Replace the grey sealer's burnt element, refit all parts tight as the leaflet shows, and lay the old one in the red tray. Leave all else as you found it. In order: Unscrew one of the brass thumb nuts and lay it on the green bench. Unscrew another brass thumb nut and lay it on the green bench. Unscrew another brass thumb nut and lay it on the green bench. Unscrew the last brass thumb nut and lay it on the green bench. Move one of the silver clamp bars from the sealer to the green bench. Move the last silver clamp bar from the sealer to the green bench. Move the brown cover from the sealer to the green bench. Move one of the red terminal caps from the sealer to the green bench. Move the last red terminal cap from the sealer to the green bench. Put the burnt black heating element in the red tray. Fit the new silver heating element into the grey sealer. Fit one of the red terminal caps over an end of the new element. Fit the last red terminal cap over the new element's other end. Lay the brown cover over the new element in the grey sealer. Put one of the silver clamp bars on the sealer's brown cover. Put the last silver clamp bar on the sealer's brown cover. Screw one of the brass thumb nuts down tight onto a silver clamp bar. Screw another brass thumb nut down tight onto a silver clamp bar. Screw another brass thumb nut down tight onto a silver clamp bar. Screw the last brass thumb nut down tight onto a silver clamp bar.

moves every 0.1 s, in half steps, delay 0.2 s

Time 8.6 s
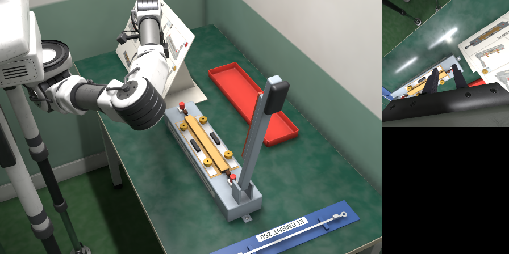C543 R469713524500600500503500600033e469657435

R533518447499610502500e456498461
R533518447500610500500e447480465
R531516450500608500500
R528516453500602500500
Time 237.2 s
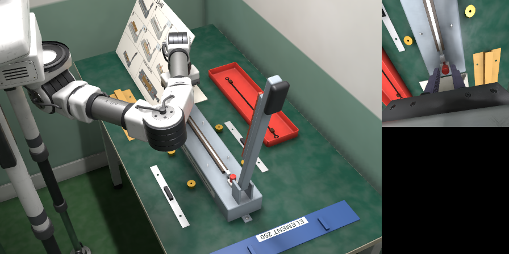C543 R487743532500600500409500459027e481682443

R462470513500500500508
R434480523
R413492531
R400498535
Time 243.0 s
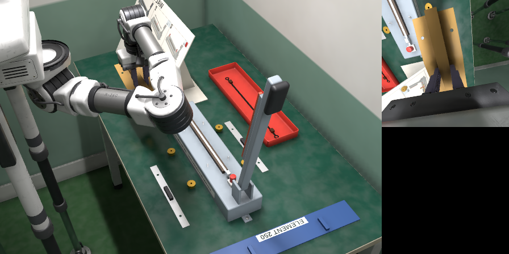C543 R458723532499600500409499458024e483674449

R592502422e431490418
R592500422
R590500423
R588502423e450496454
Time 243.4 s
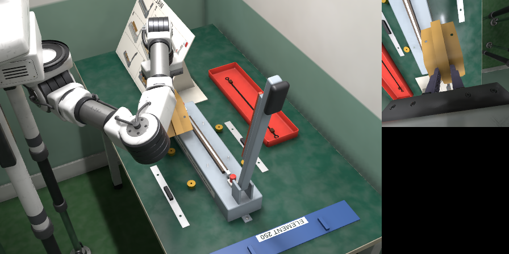C543 R477723517499600500409499458024e470678430

R590502423e452476462
R587506426
R570528439
R552548456499500498500
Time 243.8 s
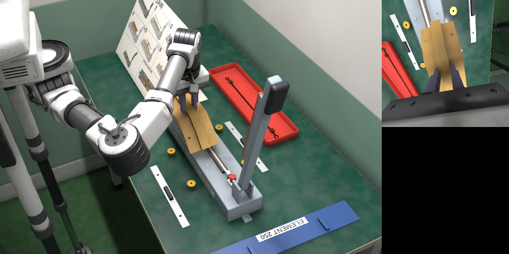C543 R495723501499600500409499458024e460677420

R527548478
R510536493
R500520500
hold
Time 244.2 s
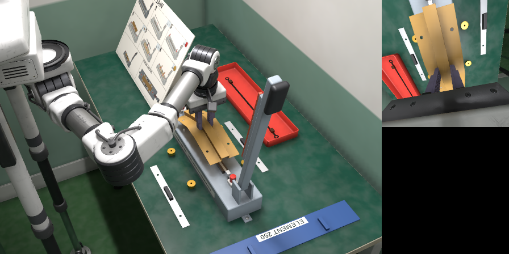C543 R504731493499600500409500458024e457681418

hold
hold
R500510500
R500522500
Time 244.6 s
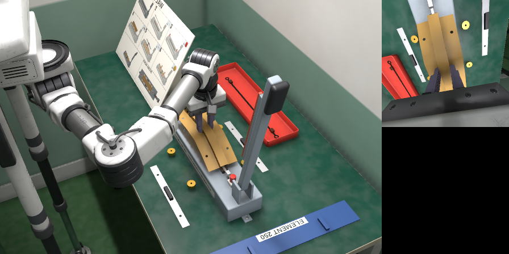C543 R504733493500600500409500458024e457682417

R500534500
R500538500
R500538500
R500534500
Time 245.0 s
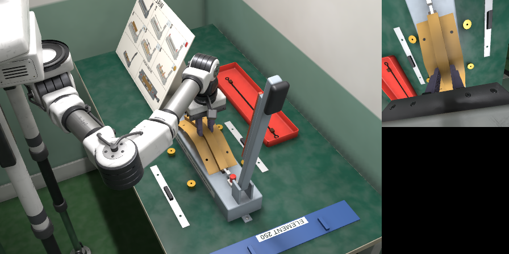C543 R504737493500600500409500458024e457684417

R499532498
R499530498
R500528500
R500524500500500500500
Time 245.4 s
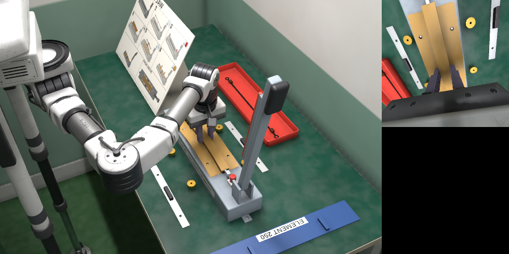C543 R504744493500600500409500459024e456687417

R500514500
hold
hold
R500502500500500500511
R500500500
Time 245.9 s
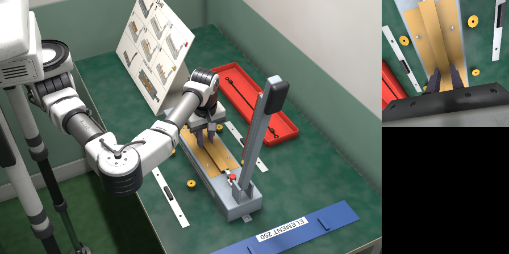C543 R504748493500600500409500459024e456689417

hold
hold
hold
hold
R500488500
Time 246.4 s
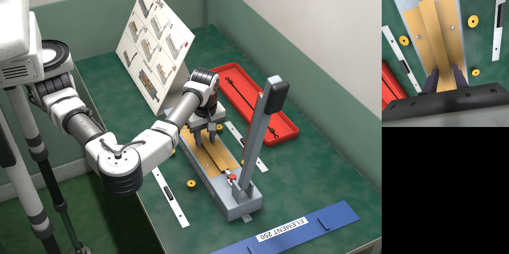C543 R504748493500600500409500459035e456689417

R502474501
R512454505
R528444511500500500482
R558458521
R586482532
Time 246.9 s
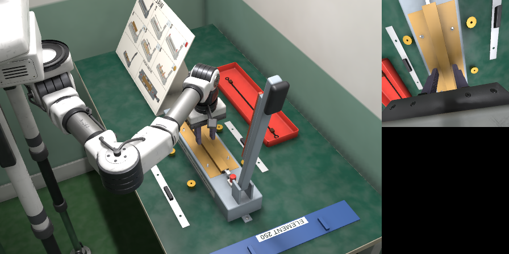C543 R504743493500600500409500459035e457687417

R603498540e570506563
R605508539e567510566
R593532534499500498500
R577558528
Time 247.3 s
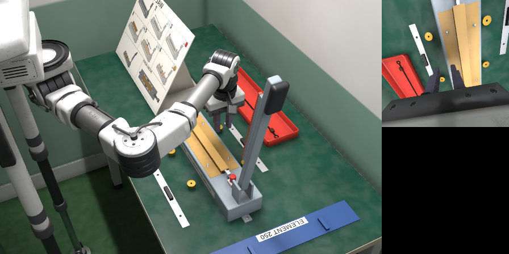C543 R520737499499600500409499459019e468684427

R547576518
R519580507
R502564499
R500540500
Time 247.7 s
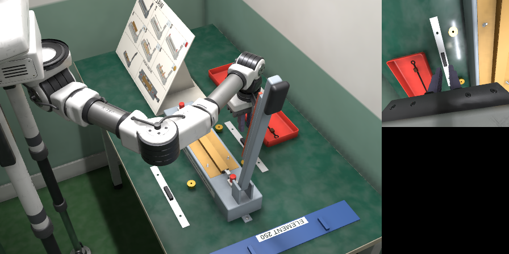C543 R535747505499600500409499459017e477688437

R500518500
hold
hold
R500500500
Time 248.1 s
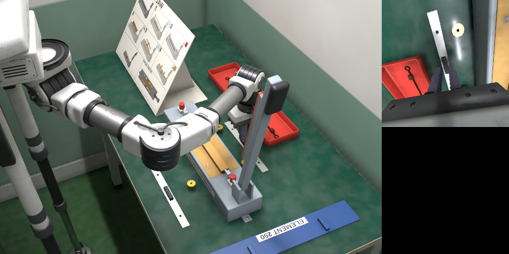C543 R536756505500600500409500459017e477693438

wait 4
R500512500
R499522498
R499528498
R499526498
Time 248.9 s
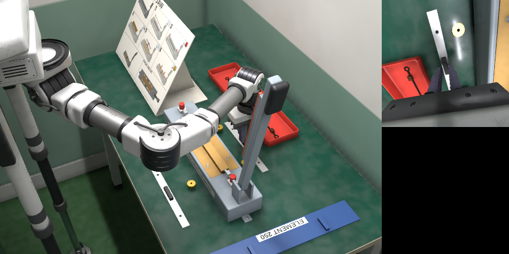C543 R536758505500600500409500459017e477693438

R500516500
hold
hold
R500500500500500500490
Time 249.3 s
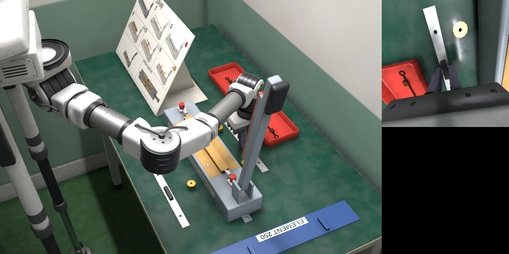C543 R536762505500600500409500459017e477696438

hold
hold
hold
hold
hold
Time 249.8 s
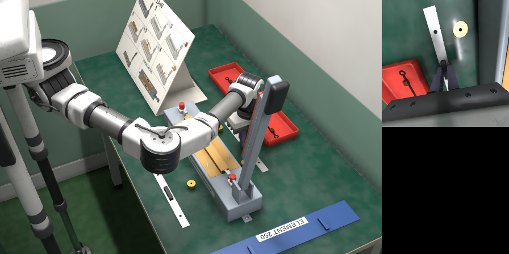C543 R536762505500600500409500459011e477696438

hold
R500500500500500500504
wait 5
R500488500
R500470500
R502440499
R498416499
R482402495
R461404488e480458474
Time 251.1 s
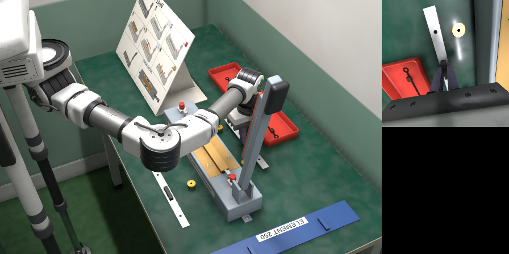C543 R536756505500600500409500459011e477693437

R431432476
R406466468
R401500468
R416520474
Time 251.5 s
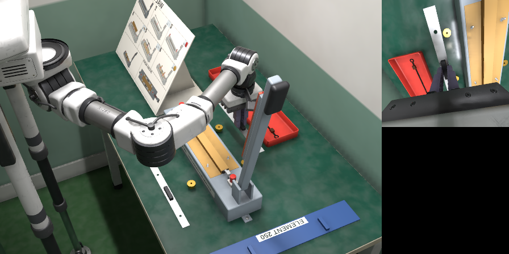C543 R528738502500600500409500459011e473684432

R448530484
R477530492
R496520499
hold
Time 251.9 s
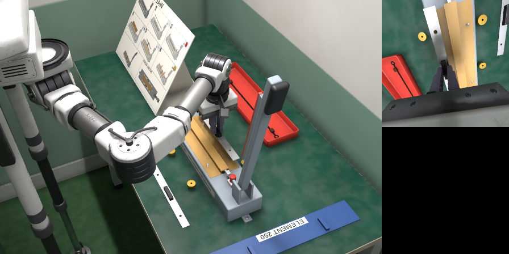C543 R512740497500600500409500459011e463685422

R500502500
hold
hold
R500504500
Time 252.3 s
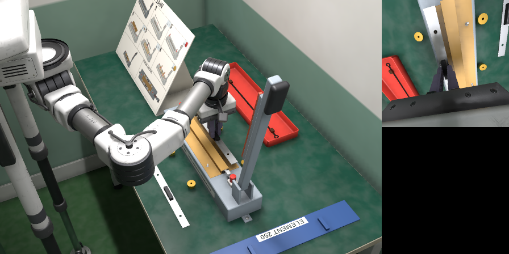C543 R511743497500600500409500459011e463686422

R500510500
R500516500
R500516500
R500514500
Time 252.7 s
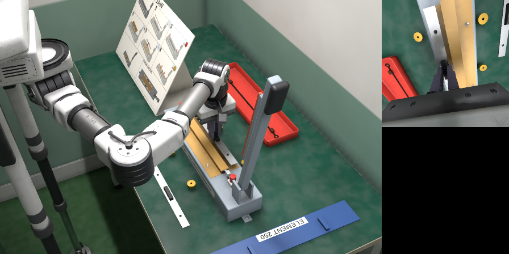C543 R511744497500600500409500459011e462687422

R500512500
hold
hold
R500504500500500500510
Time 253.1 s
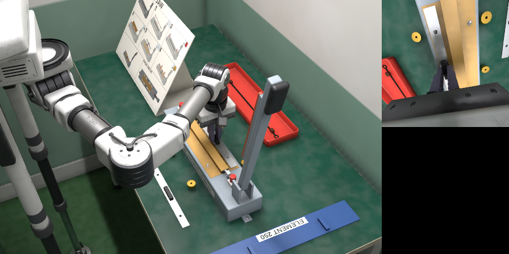C543 R511747497500600500409500459011e462688422

R500504500500500500506
hold
hold
hold
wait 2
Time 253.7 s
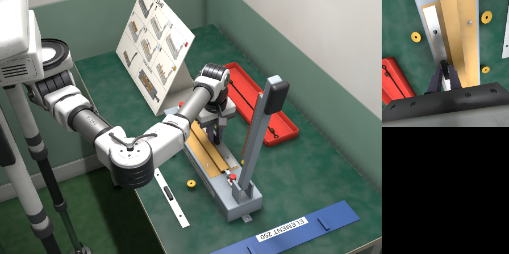C543 R511747497500600500409500459021e462689422

hold
R500486500
R497472497
R487454485
R470446469
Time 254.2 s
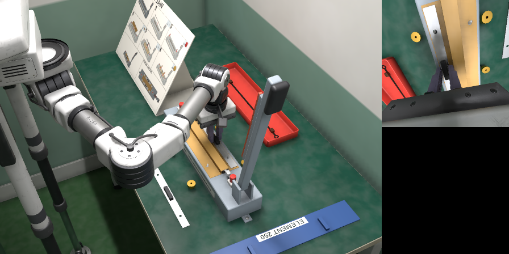C543 R511747497500600500409500459017e462688422

R449460444e434490452
R430482422
R421498412
R419500411
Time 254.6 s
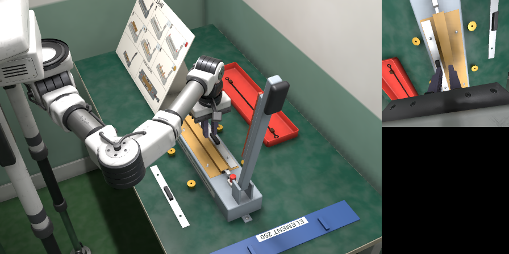C543 R505738491500600500409500459017e456684416

R419502411
R419504413
R425524419
R436548429
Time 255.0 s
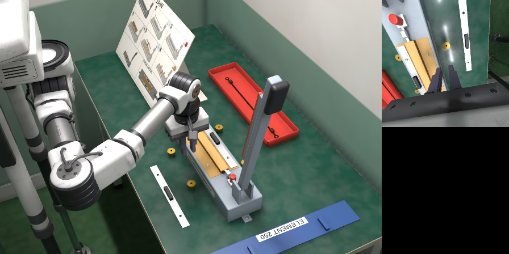C543 R489737473500600500409500459017e431685404

R460572455e426546494
R482582480
R495570497
R498546499
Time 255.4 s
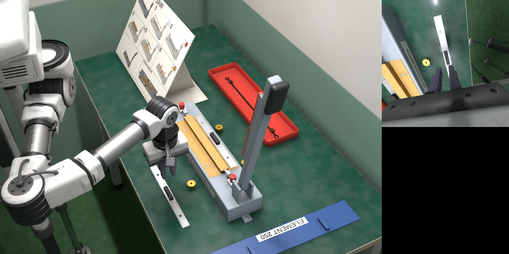C543 R476746459500600500409500459017e408691400

R500520500
hold
hold
hold
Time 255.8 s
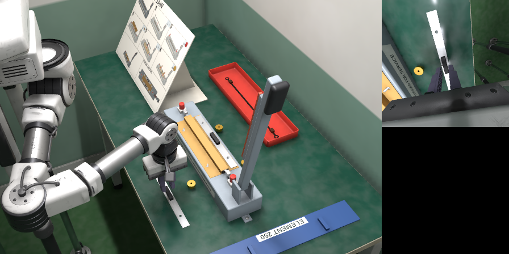C543 R475756458500600500409500459017e407696401

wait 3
R499512498
R499522498
R501528498
R502526499
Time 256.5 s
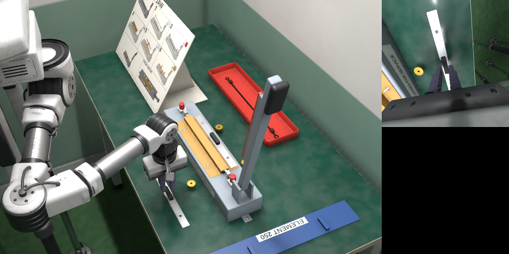C543 R476757458500600500409500459017e407697401

R502516499
hold
hold
R500500500500500500490
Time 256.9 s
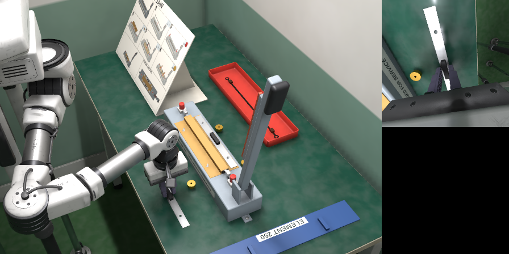C543 R476762458500600500409500459017e407699401

hold
hold
hold
hold
hold
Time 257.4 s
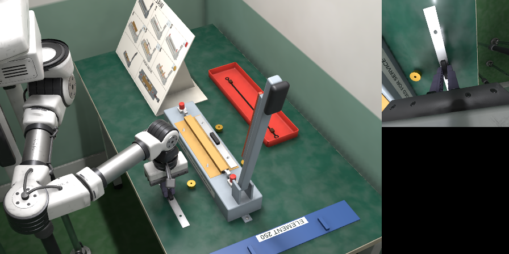C543 R476762458500600500409500459011e407699401

R500488500500500500504
R500470500
R500442500e499480496
R502418501
R510402514
R520402534500500500500
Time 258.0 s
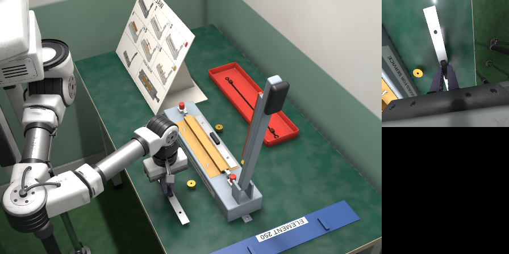C543 R476756458500600500409500459011e407696401

R539432564
R554466587
R564490600
R562500601
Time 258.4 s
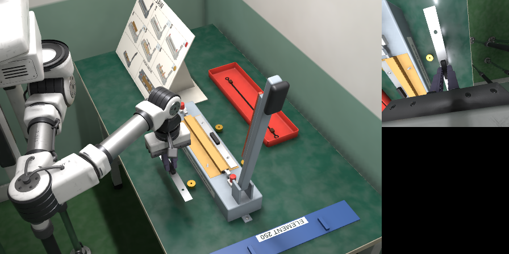C543 R480738465500600500409500459011e417687401

R555512591
R546522574
R530528546
R512528520
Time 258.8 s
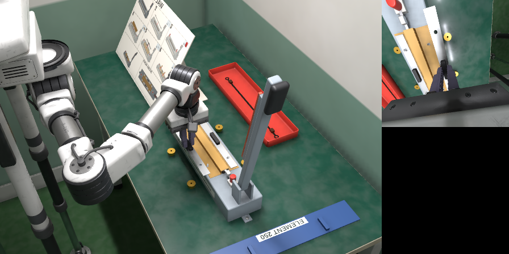C543 R492738484500600500409499459011e444684409

R501518504
hold
hold
hold
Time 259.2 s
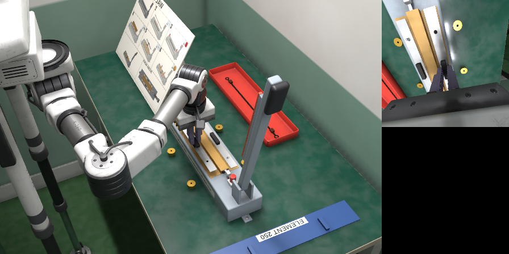C543 R496743490500600500409500459011e450687413

R499506498
R501512498
R502516499
R500514500
R500514500
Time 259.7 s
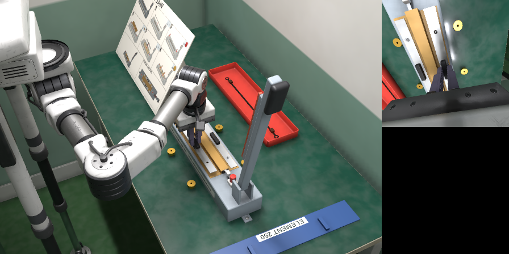C543 R496744490500600500409500459011e450687413

R500512500
R500508500
hold
hold
